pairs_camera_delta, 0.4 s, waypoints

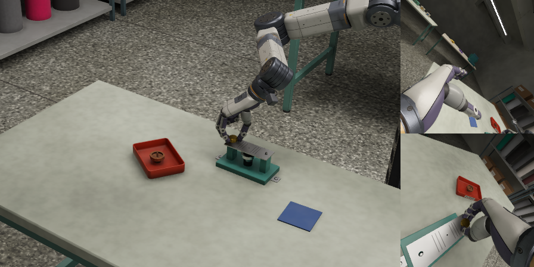R 95 10 1890, -3 86 51, -100 -3 -1, 18, tips 14 31 124, 24 64 125, 6 65 125, -10 43 56, -22 42 51. L 699 63 1471, -95 -19 23, 29 -43 85, 96, tips 15 12 123, 21 -106 124, 4 -106 125, -13 -107 122, -28 -104 102. Base. Camera 1082, 4 -85 -52

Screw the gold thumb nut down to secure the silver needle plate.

R: position x=-1 y=-1 z=+0 rotation rx=+0.5 ry=+8.3 rz=+5.3 grip=+8 thumb thumb_x=+1 thumb_y=-5 thumb_z=+0 index index_x=+0 index_y=+5 index_z=+1 middle middle_x=+0 middle_y=+5 middle_z=+0 ring ring_x=+0 ring_y=+0 ring_z=+0 little little_x=+0 little_y=+0 little_z=+0 | L: position x=+0 y=+1 z=+0 rotation rx=+0.1 ry=+0.0 rz=+0.0 | base forward=+0 left=+0 turn_left=+0.0
